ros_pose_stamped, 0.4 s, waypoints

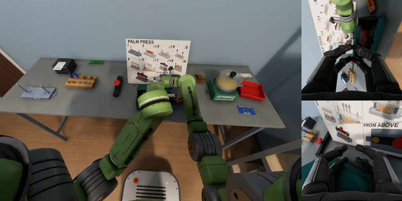R 682 -9 87, 56 59 -58, 41 -81 -43, 18, tips 18 -17 146, 18 17 147, -18 17 146, -18 -17 147. L 470 0 252, 77 -1 -64, -64 -2 -77, 0, tips 18 7 147, 18 -5 147, -18 -7 147, -18 6 147. Base. Head 3 54. Camera 105 3 678, 58 3 -81, 5 -100 0
right_pose: {position: {x: 0.6818, y: -0.0089, z: 0.0874}, orientation: {x: -0.882, y: -0.115, z: -0.354, w: 0.288}}
right_gripper: {position: 0.0180}
right_thumb: {thumb_x: 0.0185, thumb_y: -0.0169, thumb_z: 0.1464}
right_index: {index_x: 0.0184, index_y: 0.0171, index_z: 0.1465}
right_middle: {middle_x: -0.0184, middle_y: 0.0171, middle_z: 0.1463}
right_ring: {ring_x: -0.0184, ring_y: -0.0174, ring_z: 0.1466}
left_pose: {position: {x: 0.4697, y: -0.0004, z: 0.2517}, orientation: {x: -0.645, y: 0.637, z: -0.303, w: 0.294}}
left_gripper: {position: 0.0000}
left_thumb: {thumb_x: 0.0184, thumb_y: 0.0072, thumb_z: 0.1466}
left_index: {index_x: 0.0184, index_y: -0.0051, index_z: 0.1470}
left_middle: {middle_x: -0.0184, middle_y: -0.0066, middle_z: 0.1472}
left_ring: {ring_x: -0.0184, ring_y: 0.0056, ring_z: 0.1473}
base: {forward: 0.0000, left: 0.0000, turn_left: 0.000}
head: {pan: 0.052, tilt: 0.950}

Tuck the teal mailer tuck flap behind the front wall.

right_pose: {position: {x: 0.6817, y: -0.0088, z: 0.0870}, orientation: {x: -0.881, y: -0.115, z: -0.357, w: 0.290}}
right_gripper: {position: 0.0182}
right_thumb: {thumb_x: 0.0185, thumb_y: -0.0170, thumb_z: 0.1464}
right_index: {index_x: 0.0184, index_y: 0.0170, index_z: 0.1466}
right_middle: {middle_x: -0.0184, middle_y: 0.0171, middle_z: 0.1473}
right_ring: {ring_x: -0.0184, ring_y: -0.0165, ring_z: 0.1466}
left_pose: {position: {x: 0.4707, y: -0.0031, z: 0.2527}, orientation: {x: -0.640, y: 0.643, z: -0.298, w: 0.298}}
left_gripper: {position: 0.0004}
left_thumb: {thumb_x: 0.0184, thumb_y: 0.0042, thumb_z: 0.1446}
left_index: {index_x: 0.0184, index_y: -0.0002, index_z: 0.1440}
left_middle: {middle_x: -0.0184, middle_y: -0.0015, middle_z: 0.1439}
left_ring: {ring_x: -0.0184, ring_y: 0.0007, ring_z: 0.1440}
base: {forward: -0.0001, left: 0.0000, turn_left: 0.000}
head: {pan: 0.050, tilt: 0.950}
